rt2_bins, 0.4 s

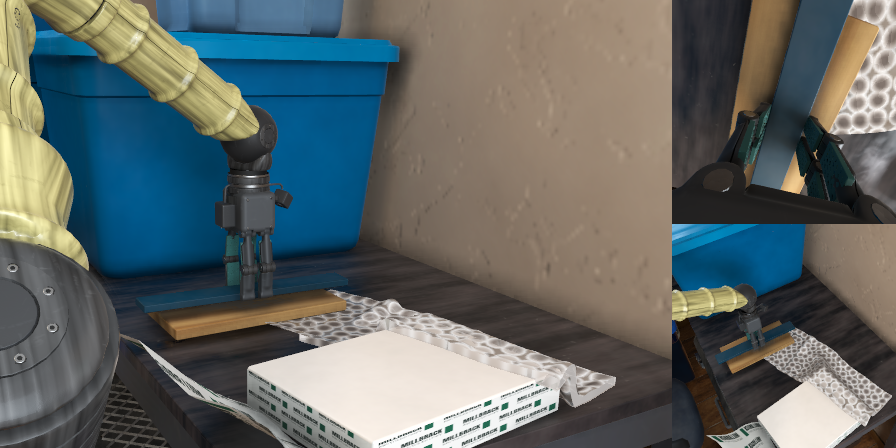R 676 -653 883, 0 0 -100, -100 0 0, 45. Camera -374 -182 1226, 84 -50 -21, -51 -86 2

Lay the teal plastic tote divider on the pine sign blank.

0 128 128 122 128 128 128 176
